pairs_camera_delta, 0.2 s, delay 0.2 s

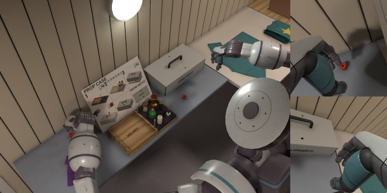R 449 -205 1756, 0 64 77, -17 -76 63, 44, tips 21 26 154, 30 90 155, 6 90 154. L -383 199 1566, 0 63 77, 86 40 -32, 46, tips 21 -25 153, 30 -91 154, 5 -91 154. Base. Camera 2230, 0 -64 -77

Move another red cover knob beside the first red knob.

R: position x=+0 y=+1 z=+0 rotation rx=-0.1 ry=+0.0 rz=+0.0 grip=+1 thumb thumb_x=+0 thumb_y=-1 thumb_z=+0 index index_x=+0 index_y=+1 index_z=+0 | L: position x=-56 y=+1 z=+30 rotation rx=+0.5 ry=-2.7 rz=-1.7 thumb thumb_x=+0 thumb_y=+0 thumb_z=+0 | base forward=+0 left=+0 turn_left=+0.0
